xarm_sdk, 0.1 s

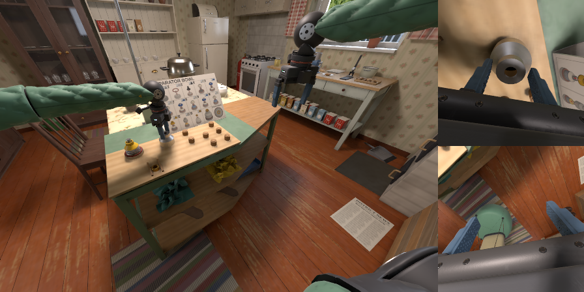R 602 -399 1054, 0 0 -100, 0 -100 0, 110. L 813 106 854, 0 0 -100, 97 -25 0, 60. Camera 140 -21 1263, 77 -18 -62, -23 -97 0
right.set_servo_cartesian([601.7, -399.1, 1053.7, -179.9, 0.1, 0.0])
right.set_gripper_position(850)
left.set_servo_cartesian([813.4, 105.9, 853.5, 179.8, 0.0, 75.8])
left.set_gripper_position(461)

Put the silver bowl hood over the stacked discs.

right.set_servo_cartesian([601.9, -399.2, 1053.6, -179.9, 0.1, 0.1])
left.set_servo_cartesian([813.4, 105.6, 853.6, 179.7, 0.0, 75.8])
left.set_gripper_position(291)
